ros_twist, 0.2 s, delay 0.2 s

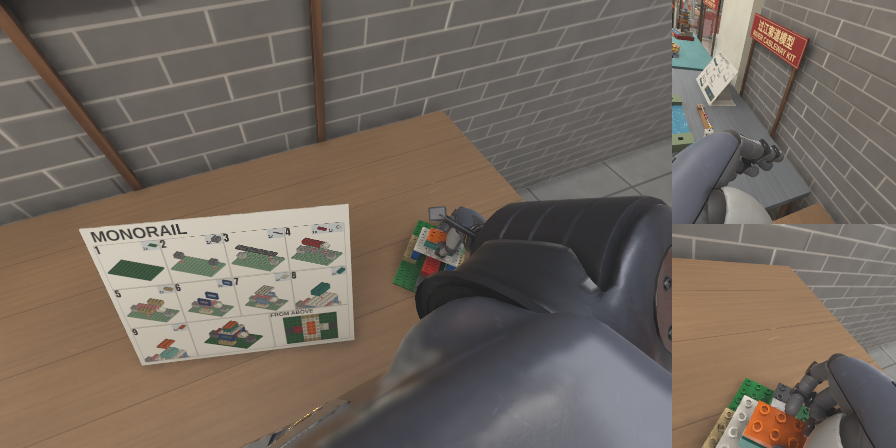R 231 -446 94, 27 10 -96, 41 -91 2, 15, tips 17 25 107, 17 67 108, 6 44 66, -10 42 60, -21 40 54. L 420 369 560, 73 -39 -56, -52 -85 -8, 96, tips 15 12 123, 21 -106 124, 4 -106 125, -13 -107 122, -28 -104 102. Base. Head -40 56. Camera 104 -46 680, 43 -36 -83, -64 -77 0

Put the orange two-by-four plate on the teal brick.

right_twist: {linear: {x: -0.004, y: -0.003, z: -0.008}, angular: {x: 0.00, y: 0.00, z: 0.00}}
right_gripper: {position: 0.000}
right_thumb: {thumb_x: 0.000, thumb_y: 0.000, thumb_z: 0.000}
right_index: {index_x: 0.004, index_y: -0.005, index_z: 0.000}
right_middle: {middle_x: 0.000, middle_y: 0.000, middle_z: 0.008}
right_ring: {ring_x: 0.000, ring_y: 0.000, ring_z: 0.000}
right_little: {little_x: -0.002, little_y: 0.000, little_z: 0.005}
left_twist: {linear: {x: 0.000, y: 0.000, z: 0.000}, angular: {x: 0.00, y: 0.00, z: 0.00}}
left_gripper: {position: 0.096}
left_thumb: {thumb_x: 0.000, thumb_y: 0.000, thumb_z: 0.000}
left_index: {index_x: 0.000, index_y: 0.000, index_z: 0.000}
left_middle: {middle_x: 0.000, middle_y: 0.000, middle_z: 0.000}
left_ring: {ring_x: 0.000, ring_y: 0.000, ring_z: 0.000}
left_little: {little_x: 0.000, little_y: 0.000, little_z: 0.000}
cmd_vel: {linear: {x: 0.000, y: 0.000}, angular: {z: 0.00}}
head: {pan: 0.00, tilt: 0.00}
